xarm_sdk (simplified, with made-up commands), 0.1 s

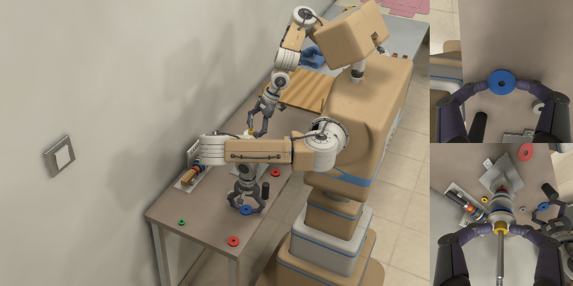R 355 22 190, 27 32 -91, -77 64 0, 26, tips 0 -22 130, 0 20 131. L 272 228 1, 0 0 -100, 98 18 0, 43, tips 0 31 132, 0 -29 132. Base. Camera -216 1265 1275, 39 -66 -64, -87 -49 -2
right.set_servo_cartesian([354.9, 21.8, 189.8, -179.9, 25.1, -129.8])
right.set_gripper_position(173)
right.move_thumb(0.0, -22.4, 129.9)
right.move_index(0.0, 19.9, 130.5)
left.set_servo_cartesian([271.9, 227.7, 0.6, 180.0, 0.1, 100.6])
left.set_gripper_position(291)
left.move_thumb(0.0, 31.1, 131.8)
left.move_index(0.0, -28.8, 132.2)
base.move(0.0, 0.0, 0.0)

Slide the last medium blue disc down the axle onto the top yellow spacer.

right.set_servo_cartesian([334.0, -9.9, 189.3, -179.8, 25.0, -129.6])
right.set_gripper_position(312)
right.move_thumb(0.0, -31.5, 131.0)
right.move_index(0.0, 31.2, 130.6)
left.set_servo_cartesian([271.8, 228.6, -0.8, 180.1, 0.0, 100.6])
left.set_gripper_position(177)
left.move_thumb(0.0, 27.6, 129.3)
left.move_index(0.0, -24.0, 128.4)
base.move(0.1, -0.1, 0.0)
